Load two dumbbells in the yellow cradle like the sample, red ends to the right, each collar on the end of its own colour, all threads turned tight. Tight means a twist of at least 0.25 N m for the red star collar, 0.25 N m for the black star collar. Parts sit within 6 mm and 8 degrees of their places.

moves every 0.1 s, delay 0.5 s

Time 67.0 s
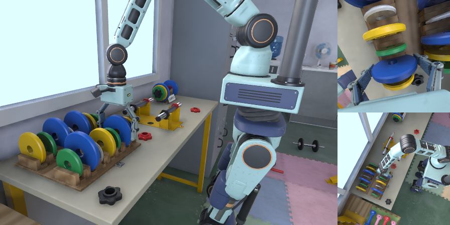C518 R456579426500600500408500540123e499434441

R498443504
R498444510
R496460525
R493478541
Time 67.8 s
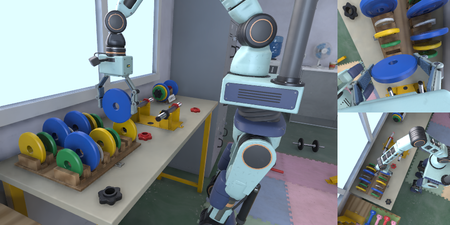C518 R455552431500600500408500540123e513418446

R494524547
R495525545
R497528538
R499529528
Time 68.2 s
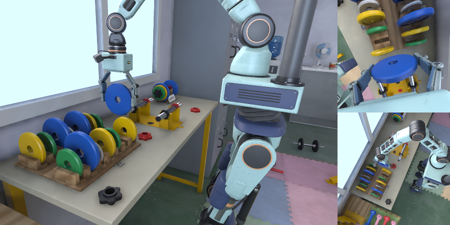C518 R452558452500600499408501540123e510422458

R502522516
R502511507
R501502502
R501499500
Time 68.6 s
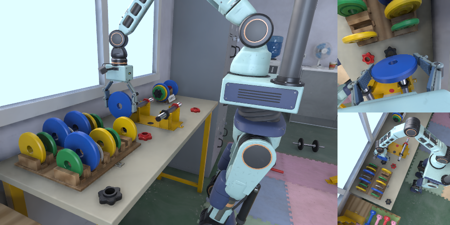C518 R450571471500600499408501540123e505432469

hold
hold
hold
hold
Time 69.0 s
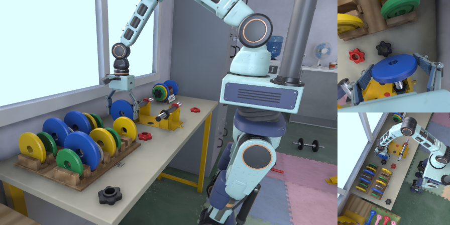C518 R450579476500600500408500540123e502438472

R500496500
hold
hold
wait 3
R501495500
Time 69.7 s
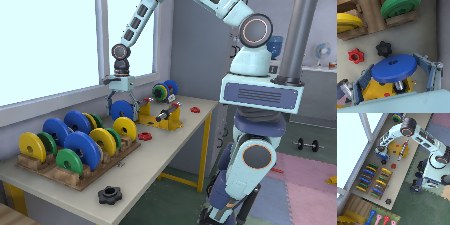C518 R450579476500600500408500540123e501438472

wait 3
R503494503
R505493508
R509494517
R511495524
R513496529
R512496528
R510496522500501500500
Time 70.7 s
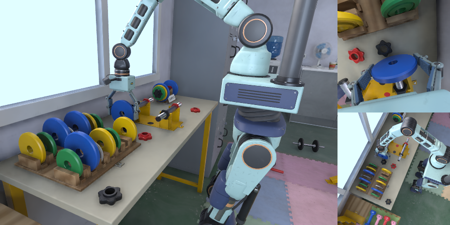C518 R451579477500600500408500540123e502437473

R507496514
R503496506
R501500502501500500514
hold
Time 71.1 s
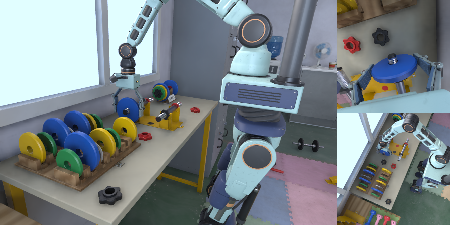C518 R456579489500600500408500540123e506437480

hold
hold
hold
hold
